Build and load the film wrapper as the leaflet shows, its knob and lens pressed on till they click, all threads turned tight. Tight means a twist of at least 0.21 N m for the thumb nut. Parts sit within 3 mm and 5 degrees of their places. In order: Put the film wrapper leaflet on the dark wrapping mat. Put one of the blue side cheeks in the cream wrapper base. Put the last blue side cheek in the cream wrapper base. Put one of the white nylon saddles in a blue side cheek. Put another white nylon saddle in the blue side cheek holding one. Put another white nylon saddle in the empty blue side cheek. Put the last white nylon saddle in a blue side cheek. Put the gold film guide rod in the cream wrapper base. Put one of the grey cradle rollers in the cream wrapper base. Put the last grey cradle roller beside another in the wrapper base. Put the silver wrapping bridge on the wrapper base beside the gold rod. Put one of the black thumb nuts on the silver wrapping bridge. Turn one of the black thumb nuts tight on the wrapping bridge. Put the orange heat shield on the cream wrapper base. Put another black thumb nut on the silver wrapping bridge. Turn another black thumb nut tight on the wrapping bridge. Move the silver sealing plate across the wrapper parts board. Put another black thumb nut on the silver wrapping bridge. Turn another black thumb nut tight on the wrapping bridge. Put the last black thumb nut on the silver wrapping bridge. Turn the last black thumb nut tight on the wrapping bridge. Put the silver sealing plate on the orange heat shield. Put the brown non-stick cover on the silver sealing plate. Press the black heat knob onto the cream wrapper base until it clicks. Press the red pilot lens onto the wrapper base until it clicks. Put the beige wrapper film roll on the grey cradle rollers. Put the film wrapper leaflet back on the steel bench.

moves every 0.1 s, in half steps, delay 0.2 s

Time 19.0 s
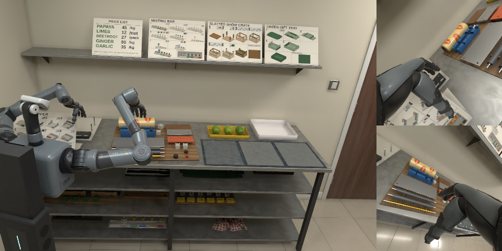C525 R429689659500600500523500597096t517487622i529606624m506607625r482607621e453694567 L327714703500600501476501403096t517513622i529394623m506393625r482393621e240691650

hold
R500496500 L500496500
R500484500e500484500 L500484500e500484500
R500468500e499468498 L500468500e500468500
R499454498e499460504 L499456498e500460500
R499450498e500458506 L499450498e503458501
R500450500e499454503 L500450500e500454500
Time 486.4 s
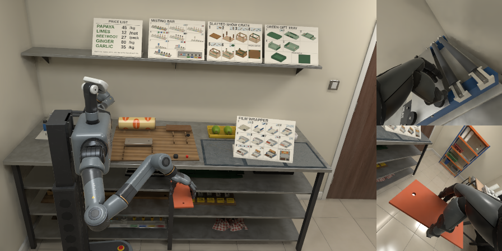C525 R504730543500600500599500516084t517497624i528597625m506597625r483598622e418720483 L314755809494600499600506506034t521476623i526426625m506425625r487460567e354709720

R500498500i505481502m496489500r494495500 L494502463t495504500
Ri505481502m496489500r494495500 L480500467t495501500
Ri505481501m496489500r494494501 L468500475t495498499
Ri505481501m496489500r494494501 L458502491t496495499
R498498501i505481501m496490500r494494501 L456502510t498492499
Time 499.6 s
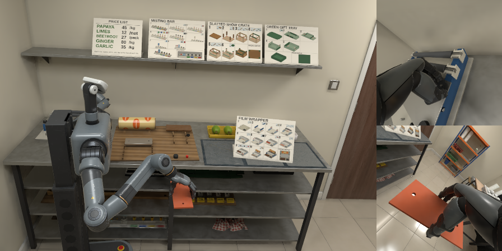C525 R503730543500600500599500516084t517496624i528597625m506597625r483597622e418721483 L319757805500600500582500443018t520474623i525436625m506443623r486457557e331721700

Ri505481502m496490500r493495501 Lt500501500i500499500m500500499
Ri505481502m496490500r493495500 Lt500501500m500499500
Ri505481501m496490500r493495500 Lt500502500i500499500m500499500
Ri505481501m496490500r493495500 Lt500502500i500498500m500498500
Ri505481501m496490500r493494501 Lt500504500i500497500m500496500
Ri505481502m496490500r493494501 Lt498508500i501490499m500485500r500502504
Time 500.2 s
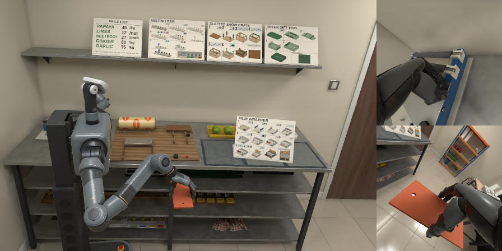C525 R503730543500600500599500516084t516496624i528597625m506597625r483597621e418721483 L319757805500600500582500442023t520476623i525433626m506441624r486457557e331721700

Ri505481502m496490500r493494501 Lt497505500i501493499m500483500r500501505
Ri505481502m496490500r493494501 Lt497501500i500496499m500484500r500501505
Ri505481501m496490500r493494501 Lm500495500r500501506
Ri505481501m496490500r493494501 Lm500502500
Ri505481501m496490500r493494501 L497500499r500501504
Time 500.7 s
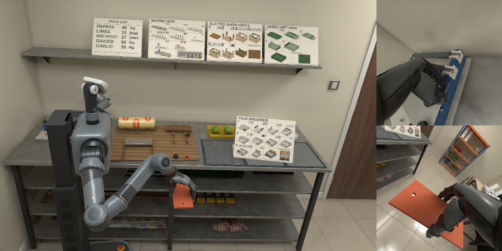C525 R504730543500600500599500515084t516496624i528597625m506597625r483597621e418721483 L320757805501600500581499442041t518482623i526425625m506422624r487458562e331721701

R501498502i505481502m496490500r493494501
Ri505481502m496490500r493494501 Lm500501501
Ri505481502m496490500r493495501
R499500498i505481501m496490500r493495501 L500488500
Ri505481501m496490500r493495501 L502470499
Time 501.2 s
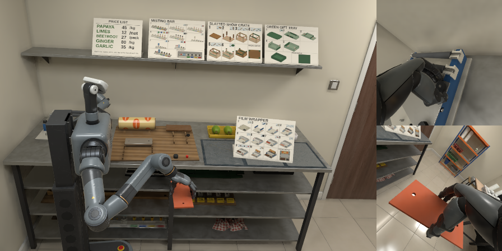C525 R504730543500600500599500516084t516496624i528597625m506597625r483597622e418720483 L319757805501600500582499442039t517481623i526426625m506425624r487460566e331721701

Ri505481501m496490500r493495501 L514448496500504500500
Ri505481502m496490500r493495501 L529434491500508500500
Rt502532501i505481502m496490500r493495500 L559446479498516501500e487492491
Ri505481502m496490500r493495500 L593470467498526501500e487506482
Ri505481501m496490500r493495500 L612488461497530499500e493520477
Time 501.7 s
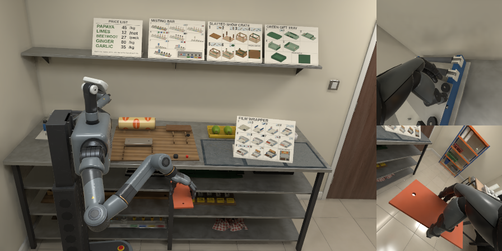C525 R504730543500600500599500516084t516496624i528597625m506597625r483598622e418721483 L324745804501600500579500439039t517481623i526426625m506426625r487460566e330719701

Ri505481501m496490500r493494501 L617496458499532498500e500524480
Ri505481501m496490500r493494501 L621502456499534498500e502522486
Ri505481502m496490500r493494501 L621504456497534499500e504518489
Ri505481502m496490500r493494501 L619502457497532499500
Ri505481502m496490500r493494501 L622502458499532498500
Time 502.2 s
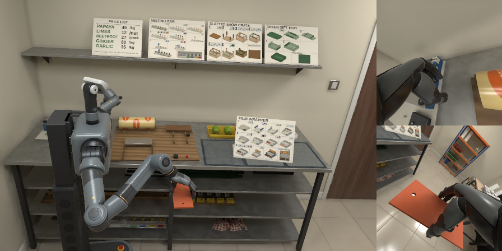C525 R504730543500600500599500516084t516496624i528597625m506597625r483597621e418721483 L354742792500600500558500419038t517481623i526426625m506426625r487460566e328723696

Ri505481501m496490500r493494501 L621502456499534498500
Ri505481501m496490500r493494501 L621502456497534499500e516504515
Ri505481501m496490500r493494501 L620502459497532499500e519500522
Ri505481502m496490500r493494501 L620502459499532498500e524502524
Ri505481502m496490500r493495501 L620500459499534498500e531502528
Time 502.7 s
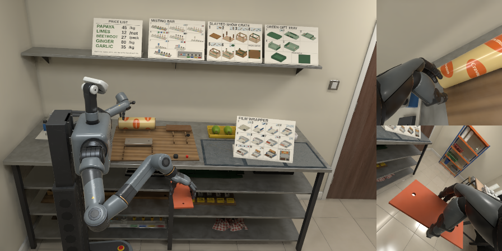C525 R504730543500600500599500516084t516496624i528597625m506597625r483597622e418720483 L387742780500600500531500405038t517481623i526426625m506426625r487460566e332726697

Ri505481502m496490500r493495501 L619500457500534500500e535498532
Ri505481501m496490500r493495501 L619500457500532500500e541496536
Ri505481501m496490500r493495501 L619500457499532498500e546496536
Ri505481501m496490500r493495500 L617500458499532498500e548494537
Ri505481502m496490500r493495500 L617500458499532498500e554490539
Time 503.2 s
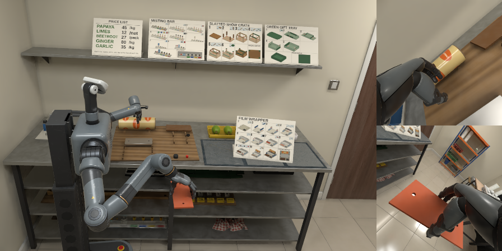C525 R504730543500600500599500516084t516496624i528597625m506597625r483597622e418720483 L419742768499600500501500400038t517481623i526426625m506426625r487460566e341725705

Ri505481502m496490500r493495500 L617500458499532498500e560488538
Ri505481502m496490500r493494501 L619500457499534498500e564486536
Ri505481501m496490500r493494501 L615502459499532498500
Ri505481501m496490500r493494501 L612500461499530498500
Ri505481501m496490500r493494501 L599500467499528498500
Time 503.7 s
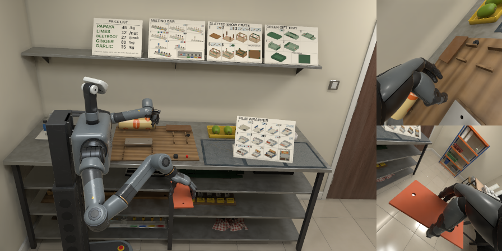C525 R504730543500600500599500516084t516496624i528597625m506597625r483597621e418721483 L451742756499600500470500405038t517481623i526426625m506426625r487460566e356722715

Ri505481502m496490500r493494501 L582500472499524498500
Ri505481502m496490500r493494501 L560500478499516498500
Ri505481502m496490500r493494501 L540500486499510498500
Ri505481501m496490500r493494501 L522500494499506498500
Rt503532501i505481501m496490500r493494501
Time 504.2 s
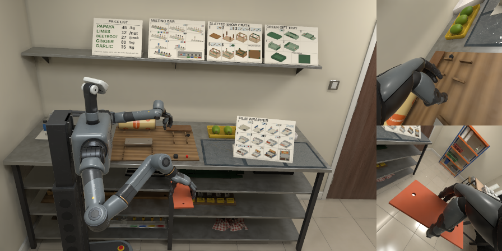C525 R504730543500600500599500516084t516496624i528597625m506597625r483597621e418721483 L474742748499600500451499413038t517481623i526426625m506426625r487460566e373719721

Ri505481501m496490500r493494501
Ri505481502m496490500r493495501
Ri505481502m496490500r493495501
Ri505481502m496490500r493495500 B506500500
Ri505481501m496490500r493495500 B519500500
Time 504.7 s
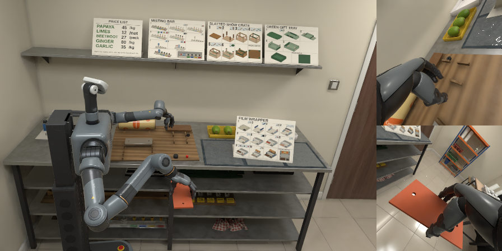C525 R504730543500600500599500516084t517496624i528597625m506597625r483597622e418721483 L475742748500600499449499414038t517481623i526426625m506426625r487460566e375719721

Ri505481501m496490500r493495500 B530500500
Ri505481501m496490500r493494501 B531500499
Rt501532501i505481502m496490501r493494501 B521500499
Ri505481502m496490501r493494501
Ri505481502m496490500r493494501
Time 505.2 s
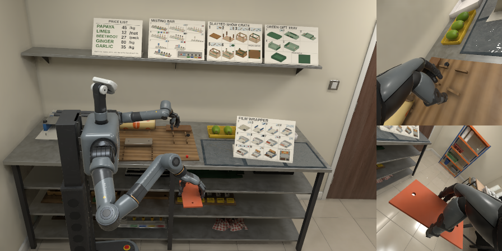C525 R517731545499600500599501516084t517496624i528597625m506597625r483597621e429721485 L488743750499600499450499414038t517481623i526426625m506426625r487460566e385720723

Ri505481502m496490500r493494501
Ri505481502m496490500r493494501
Ri505481502m496490500r493495501
Ri505481502m496490500r493495501
Ri505481501m496490500r493495501
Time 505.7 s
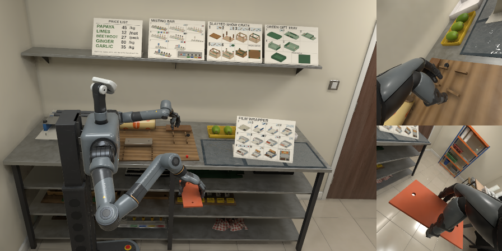C525 R515730545500600500599500516084t517496624i528597625m506597625r483597622e430721485 L487742750500600500449500414038t517481623i526426625m506426625r487460566e387719723

Rt501532501i505481501m496490500r493495501
Ri505481501m496490500r493495500
Ri505481502m496490500r493495500
Rt501532501i505481502m496490500r493495500 L508504507500498500500
Ri505481502m496490500r493494501 L516510519500496500500
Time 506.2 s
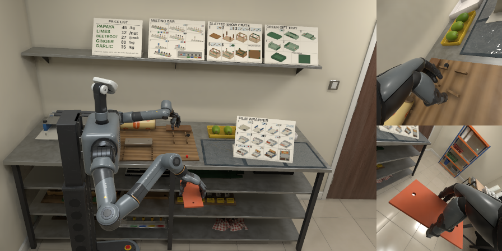C525 R516730545500600500599500516084t517496624i528597625m506597625r483597622e431721485 L487742750500600499450499414038t517481623i526426625m506426625r487460566e387719723

Ri505481502m496490500r493494501 L526516536500492500500
Ri505481502m496490500r493494501 L538524553500486500500
Ri505481501m496490500r493494501 L551530567502482499500
Ri505481501m496490500r493494501 L560536576502482499500
Ri505481501m496490500r493494501 L562536579502480499500
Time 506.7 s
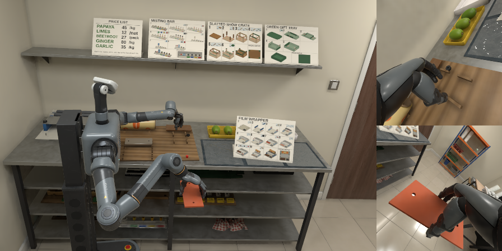C525 R516730545500600500599500516084t517496624i528597625m506597625r483597621e431721485 L494747759499600499457499410038t517481623i526426625m506426625r487460566e394719723

Ri505481502m496490500r493495501 L562538581502480499500
Rt500532501i505481502m496490500r493495501 L555538574501482497500
Ri505481502m496490500r493495501 L547540562503484496500
Ri505481502m496490500r493495501 L530536541504490498500
Ri505481501m496490500r493495501 L516532519
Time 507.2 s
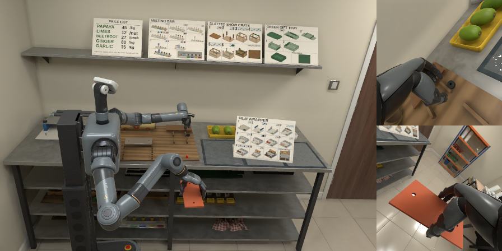C525 R516730545500600500599500516084t516496624i528597625m506597625r483597622e430721485 L511757779499600498473498404038t517481623i526426625m506426625r487460566e418718719

Ri505481501m496490500r493495501 L504522505502498499500
Rt502531501i505481501m496489500r493495501 L498512501
Ri505482502m496490500r493495500
Ri505482502m496490500r493495500
Rt503532501i505482502m496490500r493495500
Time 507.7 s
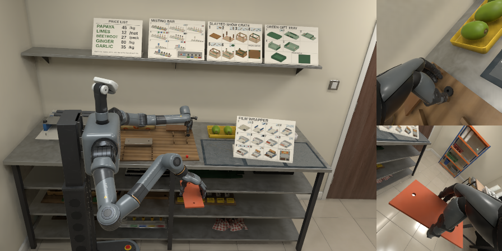C525 R516730545500600500599500516084t515496624i528596625m506597625r483598622e430721485 L514763783500600500477499403038t517481623i526426625m506426625r487460566e428717716

Ri505481501m496490500r493494501
Ri505481501m496490500r493494501
Ri505481502m496490500r493494501
Ri505482502m496490500r493494501
Ri505481502m496490500r493494501 L501508497
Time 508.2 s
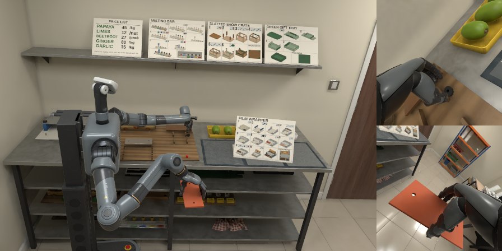C525 R516730545500600500599500516084t516496624i528596625m506597625r483597622e431721485 L514763783500600500477500403038t517481623i526426625m506426625r487460566e427717716

Ri505481501m496490500r493495501 L500520496502502499500
Ri505481501m496490500r493495501 L500532496
Ri505481501m496490500r493495501 L501540497
Ri505481502m496490500r493495500 L502538499
Ri505481502m496490500r493495500 L502532499
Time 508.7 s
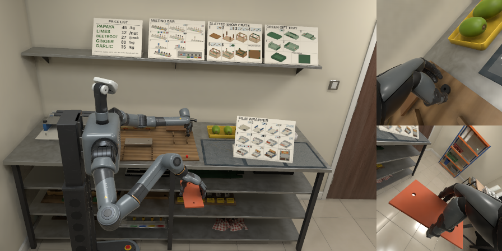C525 R516730545500600500599500516084t516496624i528597625m506597625r483597622e431721485 L514768782500600501476500403038t517481623i526426625m506426625r487460566e427719715

Ri505481502m496490500r493495500 L500518500
Ri505481502m496490500r493494501
Ri505481502m496490500r493494501 L497502499
Ri505481501m496490500r493494501
Ri505481501m496490500r493494501
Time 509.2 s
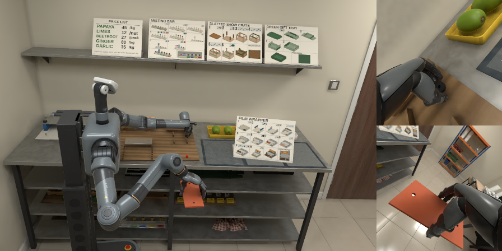C525 R516730545500600500599500516084t516496624i528597625m506597625r483597621e431721485 L514774782500600500476500403038t517481623i526426625m506426625r487460566e428721713

Ri505481501m496490500r493494501 Lt500496500i500504500m500506500
Rt503532501i505482502m496490500r493494501
Ri505482502m496490500r493494501 Li500504500
Ri505481502m496490500r493495501 Lt500496500i500504500m500506500
Ri505481502m496490500r493495501 L501502502i500504500m500506500
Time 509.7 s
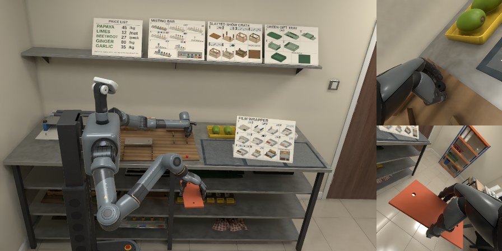C525 R516730545500600500599500516084t517496624i528597625m506597625r483597622e431721485 L514774782500600500476500403032t517478623i526429624m506431625r487460566e428721713

Ri505481502m496490500r493495501 Lt500496500i500504500m500506500
Ri505481502m496490500r493495500 Lt500495500i500504500m500506500
Rt501532501i505481501m496490500r493495500 Lt499500500i500504500m500501499
Ri505481501m496490500r493495500 Li500504500m500500499
Ri505481501m496490500r493494501 Li500505500
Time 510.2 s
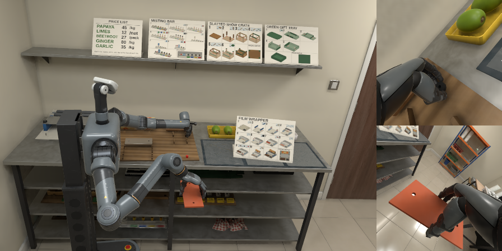C525 R516730545500600500599500516084t517496624i528597625m506597625r483597622e431721485 L514773782500600500476500403024t517476624i525435625m506437626r487460566e428721713

Ri505481502m496490500r493494501 Li500505500
Ri505481502m496490500r493494501 Lt501486498i500504499m500506498r500500499
Ri505481502m496490500r493494501 Lt503473492i499510496m500512495r500500497
Ri505481502m496490500r493494501 Lt504464487i499515494m500516493
Ri505481502m496490500r493494501 Li499515494r500500497
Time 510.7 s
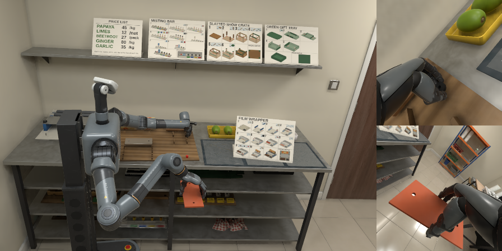C525 R516730545500600500599500516084t517496624i528597625m506597625r483597622e431721485 L514773782500600501476501403022t517476624i525438625m506437624r487460566e428721713

Ri505481501m496490499r493495501 Lt503473491i499513495m500514494r500500497
Ri505481501m496490500r493495501
Ri505481501m496490500r493495501 Lt503470489i499515494m500516493r500500497
Ri505481502m496490500r493495501 Lt504467487i499516494m500518492r500500497
Ri505481502m496490500r493495500 L500492500
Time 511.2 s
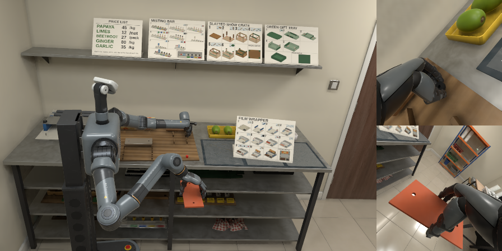C525 R516730545500600500599500516084t517496624i528597625m506597625r483597622e431721485 L514774782500600500476500403019t517473623i525438624m506437624r487460561e428721713

Ri505481502m496490500r493495500 L500476500r500499498
Ri505481502m496490500r493495500 L500452500t503474491i499513496m500514494r500499498
Ri505481501m496490500r493494501 L500428500t502477493i499511497m500513495
Rt501532501i505481501m496490500r493494501 L494408501i499511496r500499499e485470525
Ri505481501m496490500r493494501 L487394500500498500500i499512496r500499499
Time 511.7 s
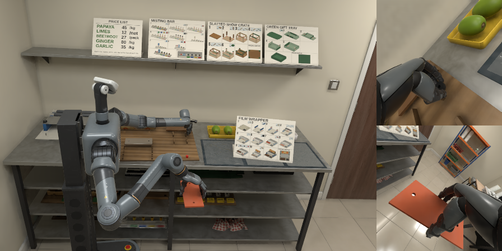C525 R516730545500600500599500516084t517496624i528597625m506597625r483597621e431721485 L514767782500600501476501403019t517473623i525438625m506437625r487459558e427720714

Ri505481502m496490500r493494501 L459402497498492501500t502475492i499513495m500514494
Ri505481502m496490500r493494501 L421428497498486501500t503471490i499514495m500515493
Ri505481502m496490500r493494501 L392460496498482501500t503468488i499515494m500516492r500499500
Ri505481502m496490500r493495501 L378482495498480501500t504467487i499516494m500517492
Ri505481501m496490500r493495501 L374496495499478503500
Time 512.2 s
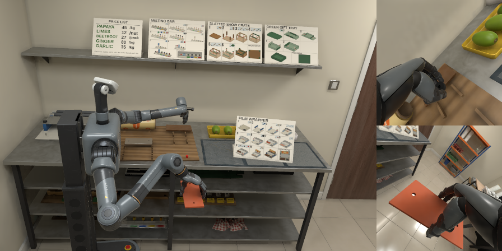C525 R516730545500600500599500516084t517496624i528597625m506597625r483597622e431721485 L502744782500600501483501401019t517474624i525439624m506437625r486458556e417714722

Ri505481501m496490500r493495501 L376500494499478503500e398508504
Ri505481501m496490500r493495501 L376502494498476501500e399508497
Ri505481502m496490500r493495501 L374500495498476501500
Ri505481502m496490500r493495501 L374500495499478503500
Ri505481502m496490500r493495500 L374500495499478503500
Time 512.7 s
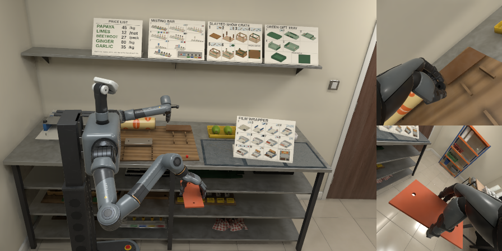C525 R516730545500600500599500516084t516496624i528597625m506597625r483597622e431721485 L469742781501600500503500400019t517473623i525439624m506437625r486457557e389717724

Ri505481502m496490500r493495500 L375502497499476503500
Ri505481501m496490500r493495500 L375502497499476503500e422516461
Ri505481501m496490500r493494501 L374502495498478501500e424514456
Ri505481501m496490500r493494501 L372500496500478500500e427514453
Ri505482502m496490500r493494501 L372502496501476502500e432514450
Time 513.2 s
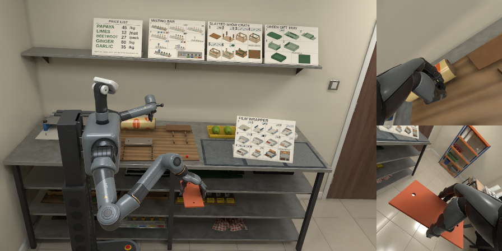C525 R516730545500600500599500516084t516496624i528597625m506597625r483597621e431721485 L435742780500600500524500403019t517473623i525439624m506437625r486457557e366723716

Ri505482502m496490500r493494501 L374502495499476503500e439510449
Ri505481502m496490500r493494501 L374500495498476501500e444508447
Ri505481502m496490500r493494501 L374500495498476501500e448506445
Ri505481502m496490500r493495501 L374500495501478502500e452504445
Ri505481501m496490500r493495501 L376500494501478502500e455500446
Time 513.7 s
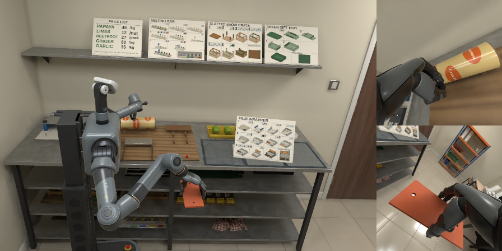C525 R516730545500600500599500516084t517496624i528597625m506597625r483597622e431721485 L401742779501600500544500410019t517473623i525439624m506437625r486457557e348726703

Ri505481501m496490500r493495501 L376500494498478501500e461498450
Ri505481501m496490500r493495501 L377500496498478501500e466496452
Ri505481502m496490500r493495501 L379500497501478502500e470494455
Ri505481502m496490500r493495500 L383500495501478502500e474494459
Ri505481502m496490500r493495500 L394500495501480502500e479494465
